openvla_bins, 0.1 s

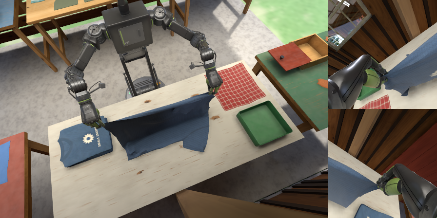R -324 83 841, 13 62 77, 32 71 -63, 0, tips 17 42 124, 25 50 126, 6 44 123, -10 43 56, -22 42 51. L 287 -101 993, 13 62 77, -34 -70 62, 0, tips 15 -36 125, 25 -49 125, 6 -51 125, -10 -43 56, -22 -42 51. Base. Camera 1138, -4 -43 -90

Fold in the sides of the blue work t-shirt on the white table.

127 126 133 128 128 128 0 128 128 128 128 128 128 128 128 128 128 128 128 128 128 128 127 126 134 128 128 128 0 128 128 128 128 128 128 128 128 128 128 128 128 128 128 128 128 128 128
